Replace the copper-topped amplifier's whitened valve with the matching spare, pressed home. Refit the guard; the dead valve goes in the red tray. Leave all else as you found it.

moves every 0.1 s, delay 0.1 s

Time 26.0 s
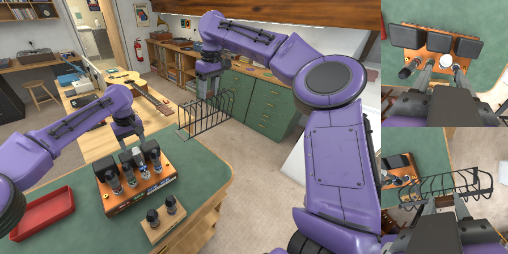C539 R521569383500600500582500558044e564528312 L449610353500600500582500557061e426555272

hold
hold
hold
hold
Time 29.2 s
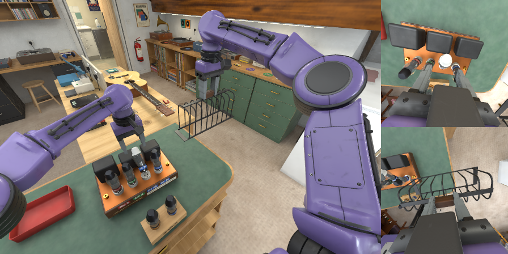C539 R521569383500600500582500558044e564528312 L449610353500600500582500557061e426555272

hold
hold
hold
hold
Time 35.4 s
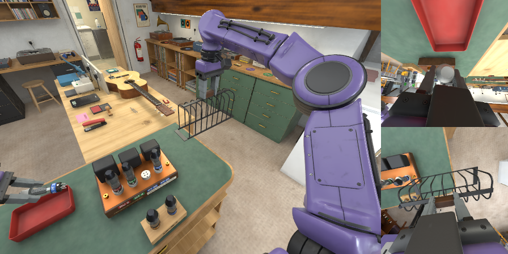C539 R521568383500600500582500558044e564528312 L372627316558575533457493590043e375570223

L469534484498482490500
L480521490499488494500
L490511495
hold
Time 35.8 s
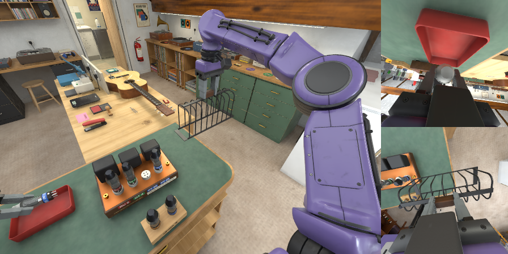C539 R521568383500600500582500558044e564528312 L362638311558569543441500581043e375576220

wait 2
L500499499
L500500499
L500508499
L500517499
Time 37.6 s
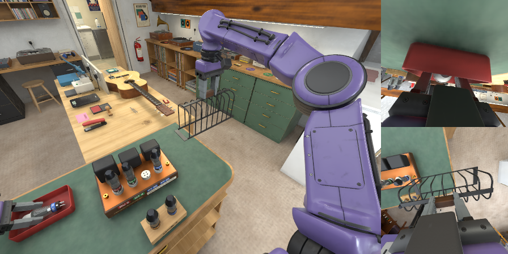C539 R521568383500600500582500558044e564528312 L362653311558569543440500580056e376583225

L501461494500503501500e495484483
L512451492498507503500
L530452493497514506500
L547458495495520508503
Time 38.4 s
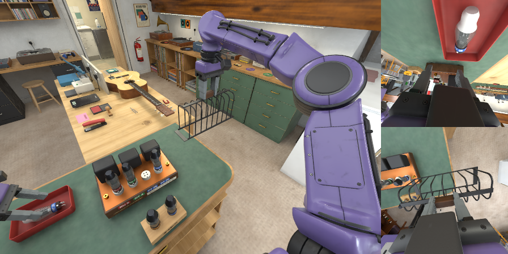C539 R521569383500600500582500558044e564528312 L380632308558579523464500593059e374571218

L569474498497527512500
L569475499498527512500
L569478499499527513500
L569481499500526513500e511480527
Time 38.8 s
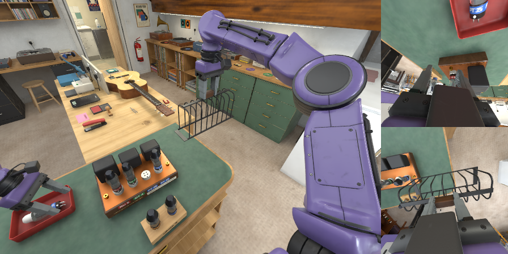C539 R521568383500600500582500558044e564528312 L404623308549587503495499600059e376563223

L569484499500526513500e514481531
L570488500501526512500e517482534
L570492501502526512500e520482537
L571495501503526512500e524483540
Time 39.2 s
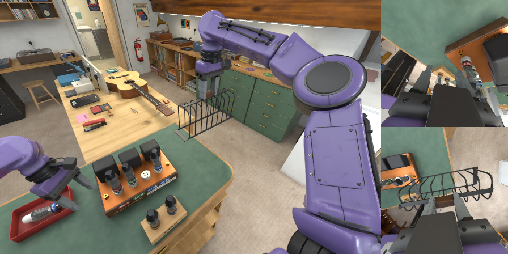C539 R521569383500600500582500558044e564528312 L423619308537592493519500598059e379558230

L571498502504526512500e527484541
L571500502505526511500e531485542
L571501502506526511500e535487542
L571501503507526510503e539488542
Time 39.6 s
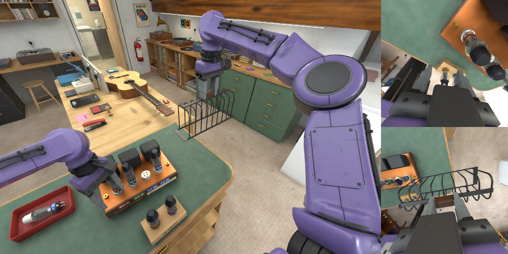C539 R521569383500600500582500558044e564528312 L444619308522597488545500589059e387553242

L571502503508526510500e543489541
L571502504508526509500e547490540
L571502504509525509500e549492537
L569502504509524508500e550496534
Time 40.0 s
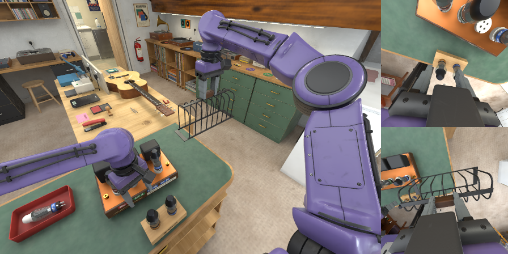C539 R521569383500600500582500558044e564528312 L466619309509599491568501573059e400550255

L559505504508520506500
L546508503507516504500
L528508502505510502500
hold
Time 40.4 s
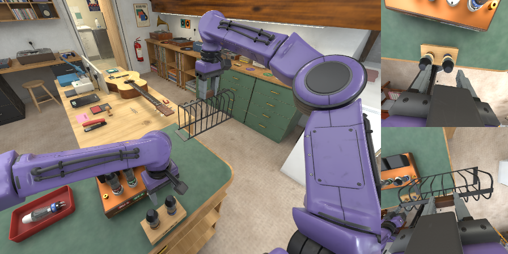C539 R521569383500600500582500558044e564528312 L484621311500600498582501557062e414549265

L504502500501502500500
hold
hold
hold
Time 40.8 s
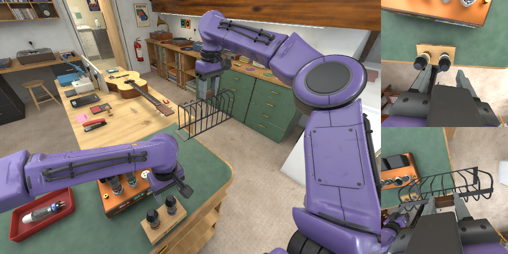C539 R521569383500600500582500558044e564528312 L486622311500600500584500554062e418549266

L500511500500501500500
L500522499500502500500
L500535499e500519507
L500541499e500523508
L500540499e500524508
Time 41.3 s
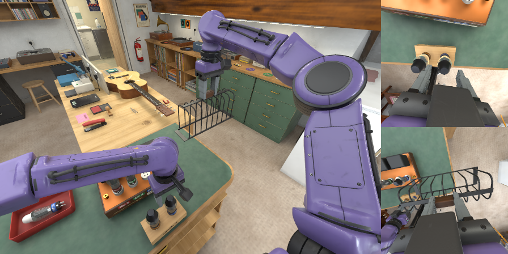C539 R521569383500600500582500558044e564528312 L486628311500600500585500553062e418553268

L500535499
L501524499
L500513499
hold
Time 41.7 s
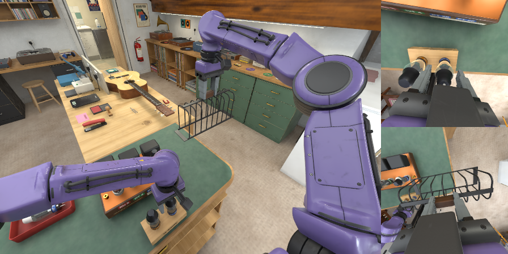C539 R521569383500600500582500558044e564528312 L486639311500600499585500553062e418558269

L500501500501500500460
L500500500500500500460
L500500500500500500460
L500499499500500500490
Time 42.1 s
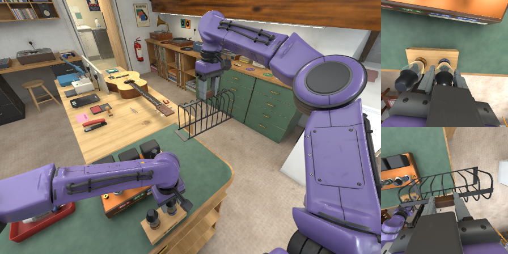C539 R521569383500600500582500558044e564528312 L486640311500600500585500553044e418558270

L500499499500500500490
L500499499500500500490
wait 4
L500491500
L500481500
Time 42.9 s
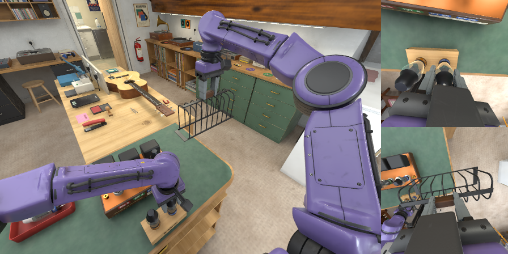C539 R521569383500600500582500558044e564528312 L487640311500600500585500553043e418558270

L499469500501503500500e496486494
L499460500500507500500e495485493
L496449503500514500500e493484491
L492439508500520500500e494481490
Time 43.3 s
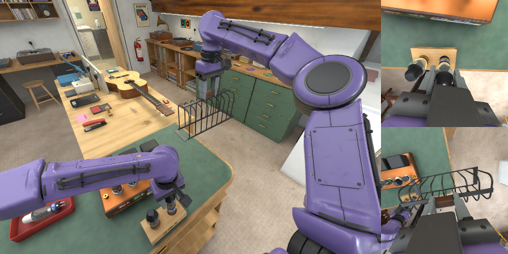C539 R521569383500600500582500558044e564528312 L486631311500600500587500549043e417555268

L485435516500524500500e493482490
L478435523500525500500e494485491
L471439530500525500500e496490494
L466443535500524500500e498493496
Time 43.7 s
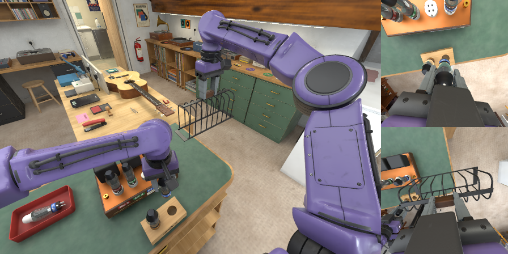C539 R521569383500600500582500558044e564528312 L482611316500600500596500527043e415549265

L462448539500523500500e502496499
L460452542500523500500e507498503
L457460545500525501500e511504507
L455471547500528501500e514510510
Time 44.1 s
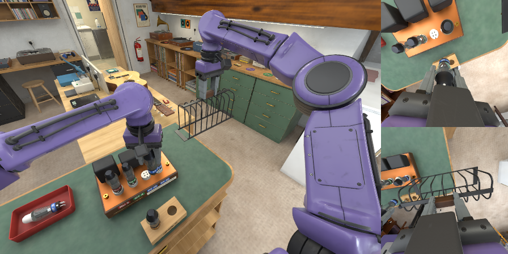C539 R521568383500600500582500558044e564528312 L470595328501600500600499502043e415548265

L458498544500530501500e512523514
L465525537501530500500
L477549524501525500500
L487561513501518500500
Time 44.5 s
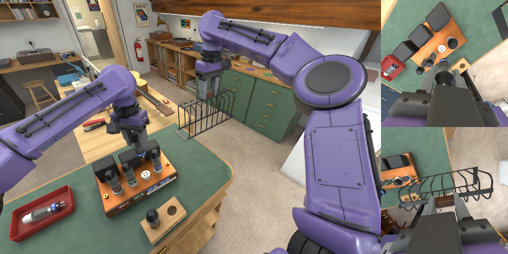C539 R521569383500600500582500558044e564528312 L458594341501600499596499471043e419553268

L495562504e488536502
L499558500e491533503
L501549499e492528500
L501540499e495521500
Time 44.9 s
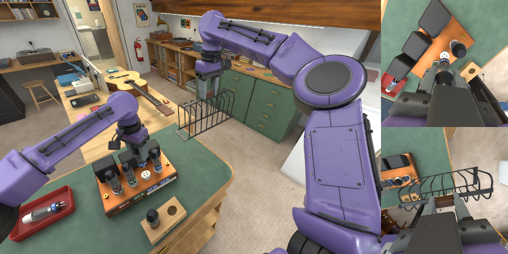C539 R521569383500600500582500558044e564528312 L456613344500600500592499460043e416564270

L500526499e496514499
L500514499
hold
hold
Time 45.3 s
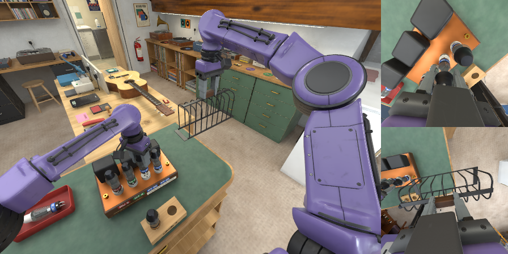C539 R521568383500600500582500558044e564528312 L456621344501600500592499460043e415569270

hold
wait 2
L500503500500499501500
L500507500500497501500
L500511499
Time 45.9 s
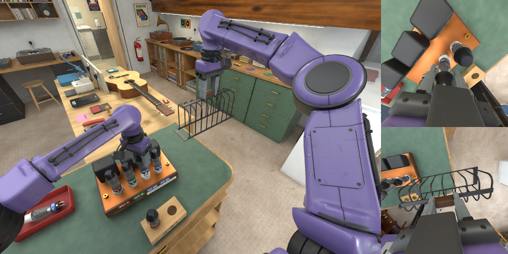C539 R521568383500600500582500558044e564528312 L456621344500600500592500460043e415569270

L500512499
L500509499500500500500
L499507499500501500500
L499507500500503500500
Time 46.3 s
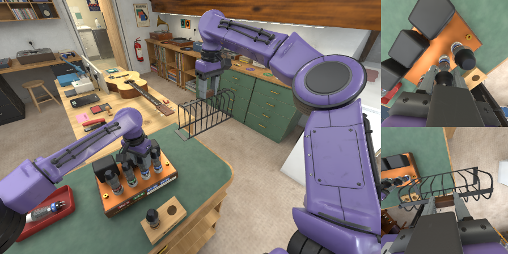C539 R521568383500600500582500558044e564528312 L456623344499600500592501462043e415570271

L499506500500504500500
hold
L499502500500502500500
L499502499500501500500
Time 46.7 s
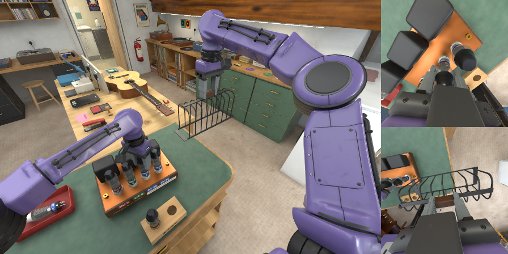C539 R521568383500600500582500558044e564528312 L456624344500600500591500459043e415570270

L499502499500499500500
hold
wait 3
L500506500
L500511500
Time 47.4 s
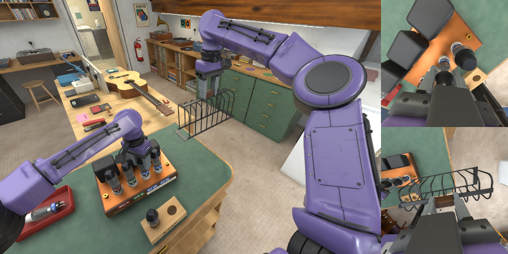C539 R521568383500600500582500558044e564528312 L456624344500600501592500460043e415570270

L500515500
L499519500e499512500
L499518500499500500500
hold
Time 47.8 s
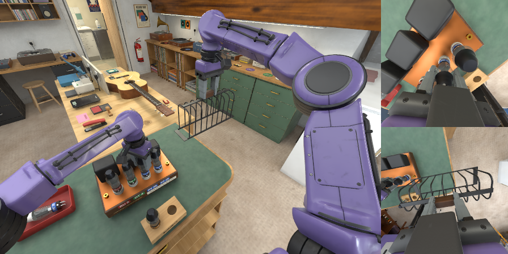C539 R521568383500600500582500558044e564528313 L456626344499600501592501460043e415571271

L499508500
L500503500
L500500500
L500497500
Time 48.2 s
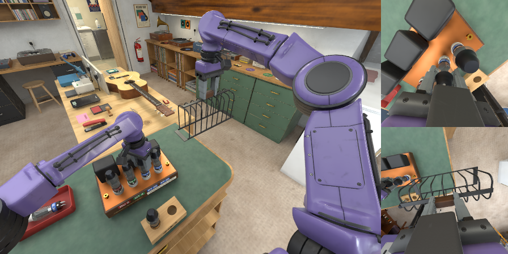C539 R521569383500600500582500558044e564528313 L456627344500600501592500461043e415572271

hold
hold
hold
L500497499500500500515
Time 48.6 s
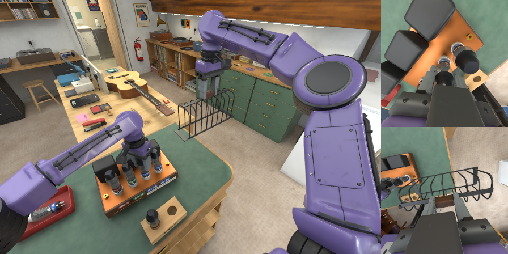C539 R521569383500600500582500558044e564528312 L456626343500600500592500461043e415572270

hold
hold
hold
L500499500
L500490500
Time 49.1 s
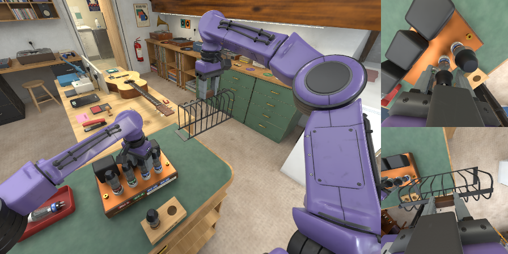C539 R521569383500600500582500558044e564528312 L456626344500600500592500461058e415571270

L500479500
L500465499e502485500
R499498498 L499455498e501479497
R490499493 L494446493e496475494
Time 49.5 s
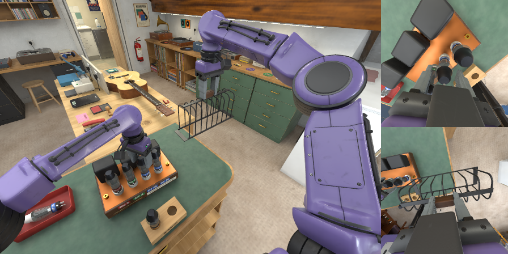C539 R521569383500600500582500558044e564528312 L456620344500600500592500461058e416569270

R479498487 L485444487e489471490
R462498477 L472452475e472475480
R449497469 L460465463500500500500e457482470
R439497463 L451478454e447489461
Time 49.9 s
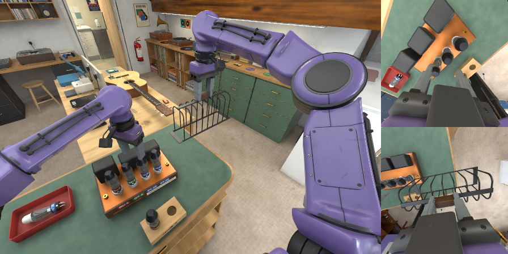C539 R514569379500600500582500558044e562527311 L451603339500600500592500461058e412561267

R435497460 L446486450e445493454
R433498459501500501500 L445490449e449496452
R434498459 L445491449e453498449
R435498459 L446491449e458499447
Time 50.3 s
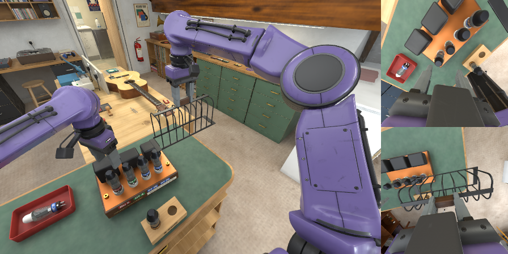C539 R495568368500600501582499557044e555523308 L436598325500600501592500461058e397558255

R435498459 L446491449e462501445
R435498458 L446492448e466503443
R435499457 L445492449e471504443
R435500456 L446492450e475505441
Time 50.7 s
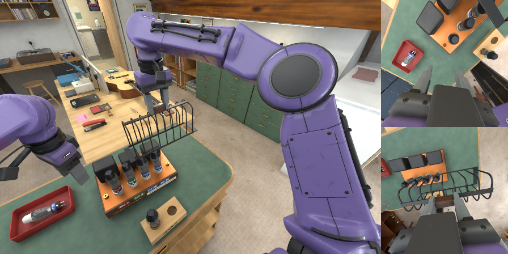C539 R475568355500600501582500557044e543522305 L419596310500600501592500461058e383558238

R438503457 L449492452e480507444
R446516461 L456493458
R456532469 L465494466
R472550480 L478496478
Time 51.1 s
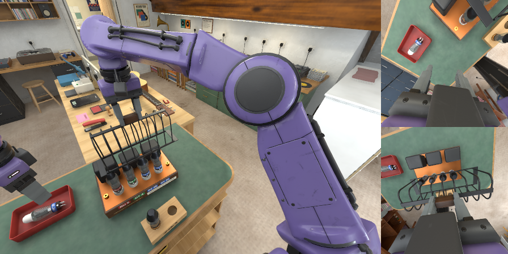C539 R456570343500600501582499558044e530523301 L404593296500600501592500461058e377560221

R486561491499501500500
R496564498
R501561501e499512513
R502552502
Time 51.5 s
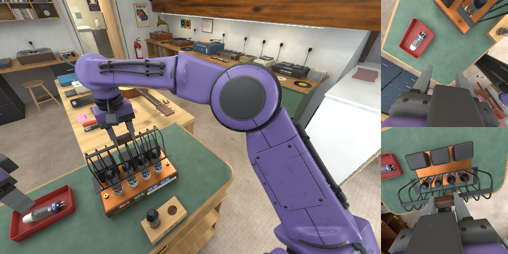C539 R450588339500600500582500557044e525526300 L399592292500600500592500460058e375560215

R502542500
R501527500
L500500499
hold
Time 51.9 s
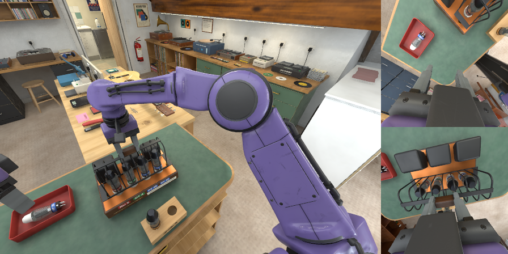C539 R450601339500600500582500557044e525529303 L399592292500600500592500461058e375560215

hold
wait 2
R501501500
R501504501
R501507501
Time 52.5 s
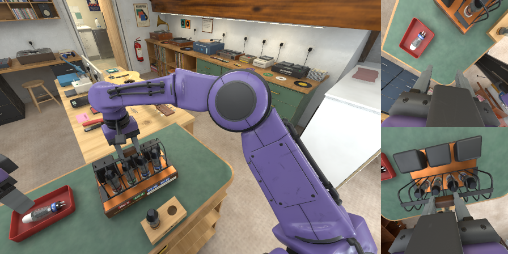C539 R450601339500600500582500557044e525529304 L399592292500600500592500461058e375560215

R501509500
R500510500
R500510499
R500507500500500499500
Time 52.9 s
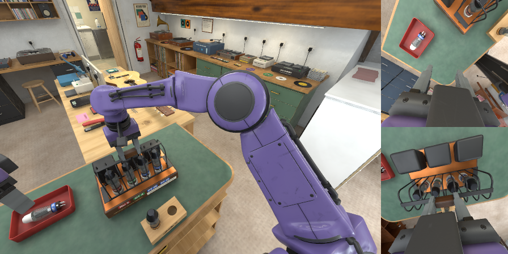C539 R450604339500600500582500557044e524530304 L399592292500600500592500461058e375560215

hold
hold
hold
R501500499500500500520
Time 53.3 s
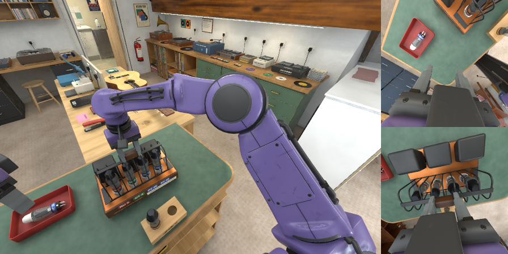C539 R450606340500600500582500557044e524531305 L399592292500600500592500461058e375560215

hold
hold
hold
R500498500
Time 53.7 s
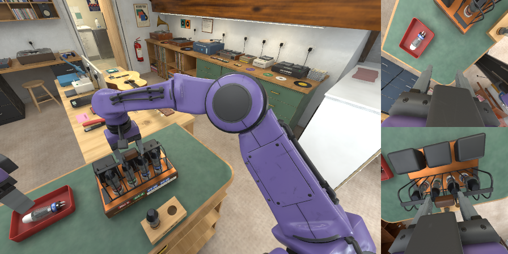C539 R450606340500600500582500557064e524531305 L399592292500600500592500461058e375560215

R500489500
R501476500
R503461496
R507451490
R516450477
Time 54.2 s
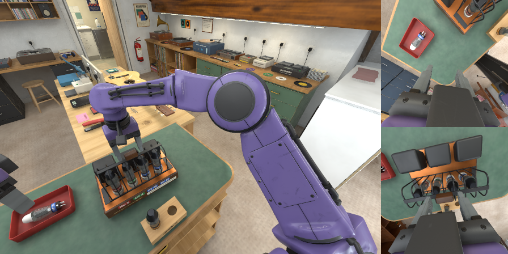C539 R451601339500600500582500557064e525529303 L399592292500600500592500461058e375560215

R524455466e532467481
R528464462e535468481
R526474464e531474484
R518484476
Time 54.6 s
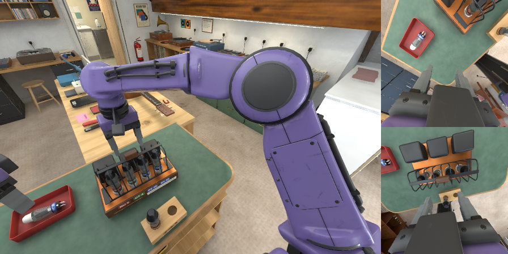C539 R456587331500600500582500557064e533520298 L399592292500600500592500461058e375560215

hold
hold
R500500499
hold
